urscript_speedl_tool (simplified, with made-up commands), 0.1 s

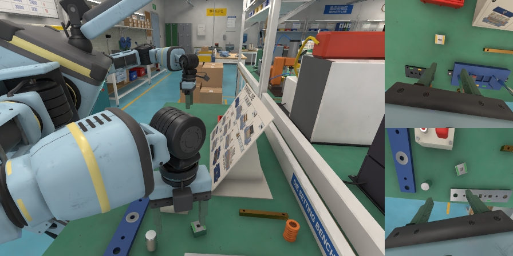R -23 348 293, 0 100 1, 98 -1 21, 78. L -14 314 971, 1 100 0, -21 0 -98, 58. Base. Camera 449, 0 42 91, 100 0 0

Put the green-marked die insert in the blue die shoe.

right: speedl(in_tool([0.000, 0.000, 0.000, 0.00, 0.00, 0.00]), a=5)
right: rq_move(74)
left: speedl(in_tool([0.000, 0.000, 0.000, 0.00, 0.00, 0.00]), a=5)
left: rq_move(121)
set_base([0.035, 0.002, 0.35])
